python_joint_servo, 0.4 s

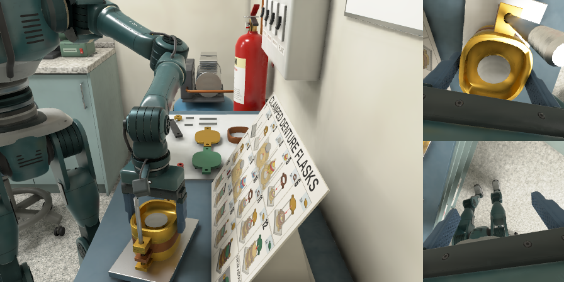R joints 119 47 -94 114 -65 98 -112, 378 -176 1225, 0 0 -100, 0 -100 0, 110. L joints 70 19 -85 63 -106 80 -11, 556 113 913, 1 -1 -100, -83 -56 0, 94. Torso joints 502. Base. Camera 1038 -150 1347, -69 58 -43, 65 76 0
right.servo_j([2.080, 0.823, -1.648, 1.985, -1.132, 1.702, -1.963])
right.gripper.move(0.110)
left.servo_j([1.226, 0.329, -1.487, 1.107, -1.851, 1.388, -0.184])
left.gripper.move(0.094)
torso.move(0.502)
base.move(0.000, 0.000, 0.000)

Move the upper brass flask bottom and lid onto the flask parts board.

left.servo_j([1.228, 0.328, -1.486, 1.106, -1.848, 1.390, -0.186])
left.gripper.move(0.078)
